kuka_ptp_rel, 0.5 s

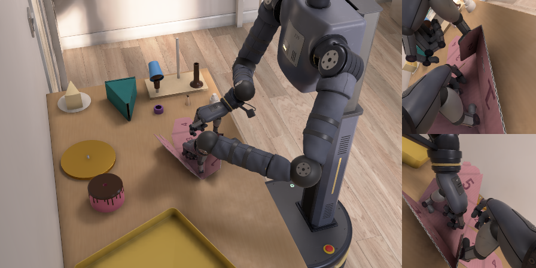R joints 18 12 -63 116 -29 -81 57, 446 38 914, 38 5 -93, 92 11 38, 31, tips 16 16 107, 16 79 108, 6 44 75, -10 40 66, -21 39 60. L joints 37 37 -54 95 75 -63 -57, 481 101 849, 13 -1 -99, 4 100 0, 30, tips 16 -16 107, 16 -79 107, 6 -44 74, -10 -40 66, -22 -39 59. Torso joints 761. Base. Camera 842 1374 2167, -21 -72 -66, -96 29 0

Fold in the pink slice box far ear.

R: PTP_REL {A1 5.62, A2 5.32, A3 8.51, A4 5.19, A5 19.37, A6 -1.99, A7 -8.32}
R: GRIP(30.2)
R: SET_thumb({thumb_x -1.0, thumb_y 0.3, thumb_z 0.2})
L: PTP_REL {A1 0.03, A2 -0.01, A3 0.02, A4 -0.07, A5 0.08, A6 -0.03, A7 -0.07}
L: GRIP(36.0)
